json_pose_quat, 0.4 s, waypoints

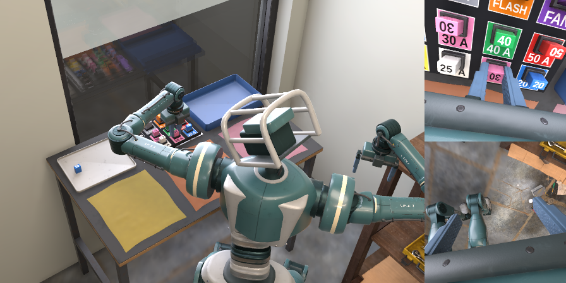R 327 -320 153, 0 0 -100, -1 -100 0, 110. L 401 447 45, 0 0 -100, 80 -59 0, 22. Base. Camera -1021 -112 1493, 69 19 -70, 30 -95 3
{"right": {"position": [0.327, -0.320, 0.153], "rotation": [0.002, -1.000, 0.004, -0.001], "gripper": 0.110}, "left": {"position": [0.401, 0.447, 0.045], "rotation": [0.001, 0.893, 0.450, 0.000], "gripper": 0.022}, "base": [0.000, 0.000, 0.000]}

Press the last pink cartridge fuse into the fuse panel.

{"right": {"position": [0.327, -0.321, 0.153], "rotation": [0.000, -1.000, 0.000, 0.000]}, "left": {"position": [0.401, 0.447, 0.047], "rotation": [0.003, 0.891, 0.454, 0.002], "gripper": 0.035}}
